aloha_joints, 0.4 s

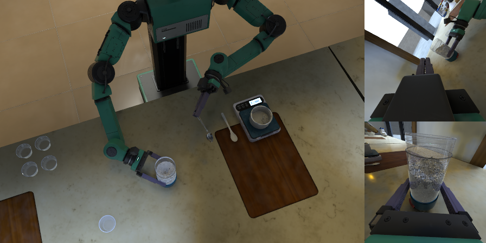R joints 72 49 -115 52 32 49 -129, 653 -250 60, 65 72 -24, 74 -67 0, 74. L joints 67 43 -92 117 -26 -33 45, 516 -82 218, 73 -68 -9, -48 -41 -78, 2. Torso joints 671. Camera 1028 -318 1363, -40 14 -91, 33 94 0
[1.172, 0.751, -1.609, 2.043, -0.459, -0.574, 0.792, 0.03, 1.249, 0.857, -2.010, 0.903, 0.562, 0.852, -2.243, 0.92, 0.671]

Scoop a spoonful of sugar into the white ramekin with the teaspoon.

[1.442, 0.393, -1.708, 1.821, -0.013, -0.624, 0.614, 0.00, 1.252, 0.858, -2.012, 0.903, 0.561, 0.854, -2.239, 0.85, 0.669]
